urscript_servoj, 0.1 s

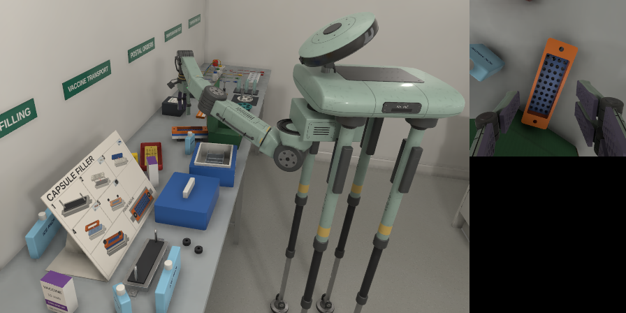R joints 28 110 93 48 73 101 -100, 620 -525 167, 0 0 -100, 38 -92 0, 64. Torso joints 616. Base. Camera 585 1128 820, -12 -87 -48, -99 10 6
servoj([0.4884, 1.9151, 1.6198, 0.8410, 1.2810, 1.7663, -1.7429])
rq_move(119)
set_torso([0.616])
set_base([0.000, 0.000, 0.0000])

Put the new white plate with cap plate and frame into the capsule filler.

servoj([0.4597, 1.8679, 1.6169, 0.9732, 1.3008, 1.7030, -1.6281])
set_base([0.000, 0.000, 0.0001])
